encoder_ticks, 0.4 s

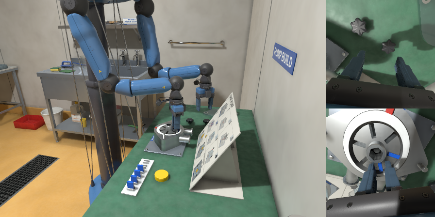R joints -37 12 84 0 -96 -15, 423 45 87, 0 0 -100, -79 61 0, 22. L joints 10 4 99 0 -102 -46, 456 284 114, 0 0 -100, 58 81 0, 66. Torso joints 819. Base. Camera 995 -783 596, -57 72 -38, 79 62 -2
1625,2182,3003,2048,960,1876,22,2165,2094,3171,2048,882,1526,66,819,0,0,2048

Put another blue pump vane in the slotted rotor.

1675,2153,3133,2048,861,1869,22,2164,2094,3171,2047,882,1527,66,819,0,0,2048
